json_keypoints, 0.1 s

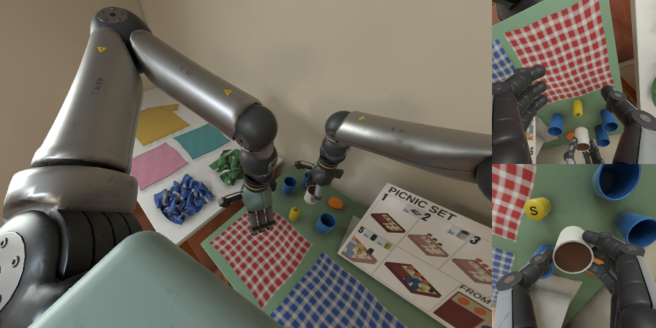R 596 29 125, 1 1 -100, 96 28 1, 46, tips 0 -34 145, 23 20 146, 0 30 146, -23 21 147. L 357 159 202, 0 0 -100, 63 78 0, 73, tips 0 46 145, 23 -44 147, 0 -45 147, -23 -45 147. Base. Head 32 46. Camera 125 44 681, 59 36 -72, 52 -85 0
{"right": {"points": [594.6, 28.5, 244.9, 563.9, 20.0, 124.5, 627.6, 38.6, 125.2], "thumb": [0.0, -33.7, 144.9], "index": [23.0, 19.6, 146.5], "middle": [0.0, 30.3, 146.5], "ring": [-23.0, 21.1, 146.7]}, "left": {"points": [357.2, 158.3, 321.6, 386.1, 194.9, 201.6, 327.5, 122.5, 201.6], "thumb": [0.0, 46.1, 144.8], "index": [23.0, -44.5, 146.8], "middle": [0.0, -44.6, 146.6], "ring": [-23.0, -44.6, 146.9]}, "base": [0.0, 0.0, 0.000], "head": [0.551, 0.799]}

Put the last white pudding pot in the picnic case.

{"right": {"points": [586.0, 21.4, 269.0, 562.8, 13.3, 148.7, 611.2, 30.8, 149.2], "thumb": [0.0, -20.3, 142.0], "index": [23.0, 13.6, 144.7], "middle": [0.0, 23.8, 145.5], "ring": [-23.0, 13.9, 144.7]}, "left": {"points": [357.2, 158.2, 321.9, 386.4, 195.1, 201.9, 327.4, 122.2, 201.8], "thumb": [0.0, 46.6, 144.8], "index": [23.0, -44.8, 146.8], "middle": [0.0, -45.0, 146.6]}, "base": [0.0, 0.2, 0.000], "head": [0.548, 0.798]}
